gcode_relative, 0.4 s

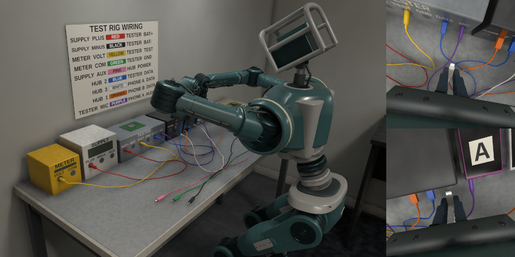R 499 -33 63, 17 1 -98, 1 -100 -1, 15. L 431 152 93, 18 -1 -98, 1 -100 1, 11. Base. Camera -314 1110 611, 54 -75 -38, -80 -59 4

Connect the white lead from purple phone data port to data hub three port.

T1 G91 G1 X4.0 Y0.4 Z-1.3 A0.0 B0.0 C0.0 S0.0
T2 G91 G1 X0.1 Y0.6 Z-0.1 A0.0 B0.0 C0.0 S0.0
